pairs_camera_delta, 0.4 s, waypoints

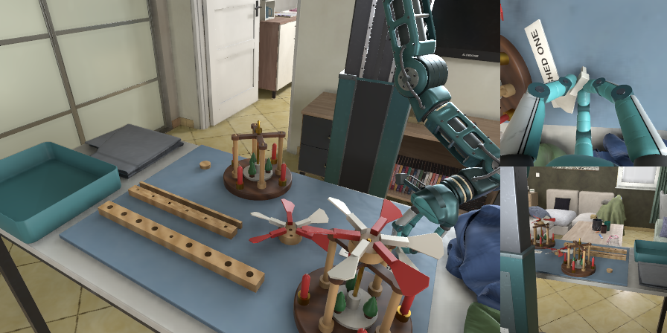R 345 178 743, -44 81 39, 88 30 36, 7, tips 0 -20 156, 7 4 151, -7 4 152. Base. Camera 566, 1 -86 -52

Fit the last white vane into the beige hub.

position x=-30 y=-21 z=-5 rotation rx=-1.0 ry=+5.3 rz=-0.5 grip=+28 thumb thumb_x=+0 thumb_y=+42 thumb_z=-28 index index_x=-35 index_y=-20 index_z=-35 middle middle_x=+36 middle_y=-21 middle_z=-36 | base forward=+0 left=+0 turn_left=+0.0
